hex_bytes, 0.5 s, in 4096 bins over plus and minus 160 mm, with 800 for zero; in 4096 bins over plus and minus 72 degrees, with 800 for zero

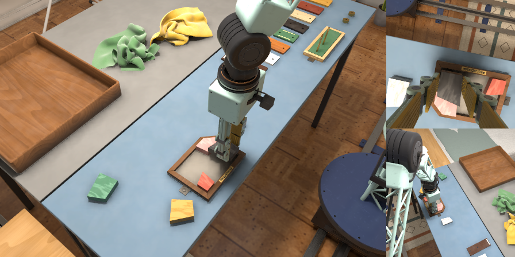R 99 731 545, 0 100 0, -56 0 -83, 49. Camera 799, 0 77 64, 100 0 0

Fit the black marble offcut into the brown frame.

80A80987A800800800BBE
